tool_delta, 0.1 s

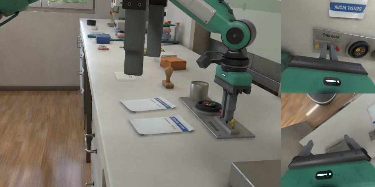R 10 80 419, 0 100 0, 23 0 97, 110. L 242 294 782, 0 100 -1, -18 1 98, 11. Camera 1234, 2 30 95, 100 -6 0

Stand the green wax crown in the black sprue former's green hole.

R500500500500500500500 L499500496500500500498
